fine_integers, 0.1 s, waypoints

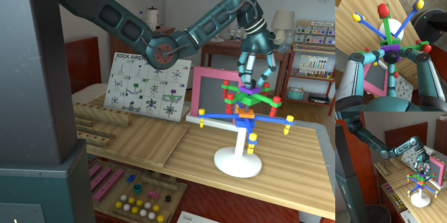R 254 -544 1093, 0 0 -100, -1 100 0, 37, tips 0 -27 152, 24 14 153, -23 13 152. Base. Camera -529 -294 1340, 91 1 -42, 3 -100 3
25436,-54429,109329,-169,31413,-36,3717,0,-2684,15193,2353,1358,15288,-2308,1332,15245,0,0,0

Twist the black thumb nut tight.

25456,-54325,109301,312,31413,-32,2582,0,-1984,15293,1853,1058,15288,-1616,937,15245,-7,1,-3
